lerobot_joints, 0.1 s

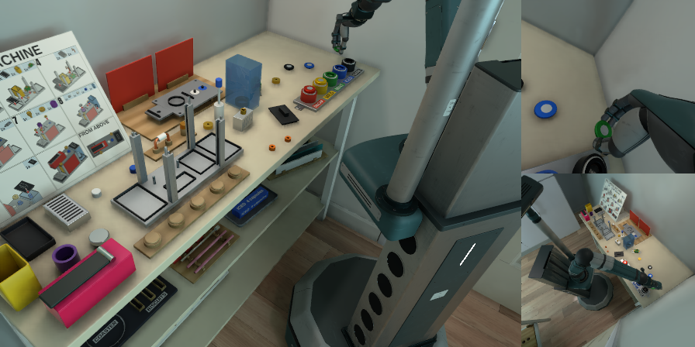R joints 8 25 102 16 0, 657 -66 909, 1 0 -100, 99 -13 1, 30, tips 15 23 124, 24 68 125, 6 69 125. Torso joints 525. Base. Camera -496 670 1471, 69 -29 -66, -33 -94 7
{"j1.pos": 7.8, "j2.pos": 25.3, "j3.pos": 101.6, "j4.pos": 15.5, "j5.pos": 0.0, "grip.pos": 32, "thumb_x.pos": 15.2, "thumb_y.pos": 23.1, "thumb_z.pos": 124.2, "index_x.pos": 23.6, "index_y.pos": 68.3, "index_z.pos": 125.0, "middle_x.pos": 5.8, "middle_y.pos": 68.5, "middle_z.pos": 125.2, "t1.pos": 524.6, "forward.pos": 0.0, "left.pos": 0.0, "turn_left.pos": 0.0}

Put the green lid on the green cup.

{"j1.pos": 5.3, "j2.pos": 18.3, "j3.pos": 111.0, "j4.pos": 13.1, "j5.pos": 0.1, "grip.pos": 16, "thumb_x.pos": 15.2, "thumb_y.pos": 30.7, "thumb_z.pos": 123.2, "index_x.pos": 23.6, "index_y.pos": 65.4, "index_z.pos": 125.1, "middle_x.pos": 5.8, "middle_y.pos": 64.6, "middle_z.pos": 124.2, "t1.pos": 524.6, "forward.pos": 0.0, "left.pos": 0.0, "turn_left.pos": 0.0}
